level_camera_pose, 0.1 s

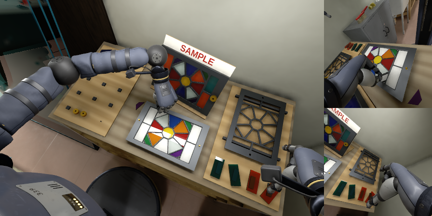R 279 459 47, 0 100 0, 54 0 84, 72, tips 15 -12 123, 15 106 124, 6 44 74, -10 40 66, -21 39 60. L -26 646 290, -15 99 -6, -43 -1 90, 0, tips 14 -41 124, 17 -51 125, 7 -45 63, -10 -43 56, -22 -42 51. Base. Camera 708, -2 91 42, 100 3 0
R570615262500600500554500584072t500500500i500500500m500500500r500500500l500500500 L493662323485599494457499590000t500500500i500500500m500500500r500500500l500500500 B500500500

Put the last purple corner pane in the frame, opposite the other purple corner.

R569615262500600500554500584072 L494665322484599494458499591000t501498499i500503499m500501504r500501503l501501503
